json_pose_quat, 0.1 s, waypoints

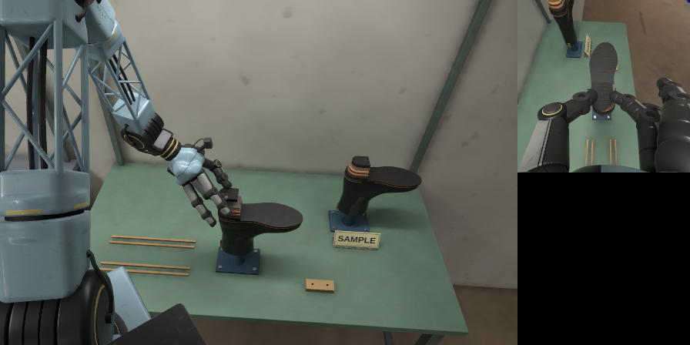R 376 -457 350, -46 -55 -69, -77 64 0, 19, tips 0 -23 176, 30 97 176, 0 20 178, -30 100 174. Base. Camera -291 -71 1151, 58 -44 -69, -58 -82 4
{"arm": {"position": [0.376, -0.457, 0.350], "rotation": [0.354, 0.390, -0.833, 0.166], "gripper": 0.019, "thumb": [0.000, -0.023, 0.176], "index": [0.030, 0.097, 0.176], "middle": [0.000, 0.020, 0.178], "ring": [-0.030, 0.100, 0.174]}, "base": [0.000, 0.000, 0.000]}

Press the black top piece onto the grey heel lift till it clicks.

{"arm": {"position": [0.370, -0.458, 0.348], "rotation": [0.355, 0.389, -0.834, 0.165], "gripper": 0.005, "thumb": [0.000, -0.003, 0.167], "middle": [0.000, -0.011, 0.163]}}
